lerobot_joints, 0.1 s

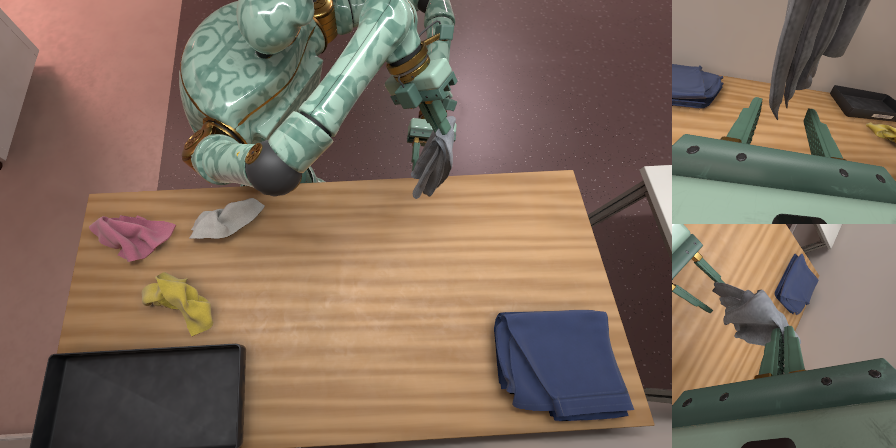R joints 140 13 -81 84 -141 129 -61, 520 -40 522, 67 -8 -74, 73 -10 68, 3. L joints 107 46 -104 115 -130 0 -137, 528 6 298, 37 -91 -18, -92 -38 2, 54. Torso joints 281. Base. Camera 559 -502 1108, -18 31 -93, 87 49 0
{"right_j1.pos": 139.8, "right_j2.pos": 12.7, "right_j3.pos": -81.0, "right_j4.pos": 83.5, "right_j5.pos": -141.0, "right_j6.pos": 128.8, "right_j7.pos": -60.5, "right_grip.pos": 3, "left_j1.pos": 107.5, "left_j2.pos": 46.1, "left_j3.pos": -104.2, "left_j4.pos": 114.7, "left_j5.pos": -130.3, "left_j6.pos": 0.1, "left_j7.pos": -137.3, "left_grip.pos": 49, "t1.pos": 281.3, "forward.pos": 0.0, "left.pos": 0.0, "turn_left.pos": 0.0}

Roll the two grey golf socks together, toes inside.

{"right_j1.pos": 140.3, "right_j2.pos": 10.8, "right_j3.pos": -80.9, "right_j4.pos": 82.8, "right_j5.pos": -140.9, "right_j6.pos": 129.1, "right_j7.pos": -59.5, "right_grip.pos": 0, "left_j1.pos": 107.5, "left_j2.pos": 46.1, "left_j3.pos": -104.2, "left_j4.pos": 114.7, "left_j5.pos": -130.3, "left_j6.pos": 0.1, "left_j7.pos": -137.3, "left_grip.pos": 49, "t1.pos": 281.3, "forward.pos": 0.0, "left.pos": 0.0, "turn_left.pos": 0.0}
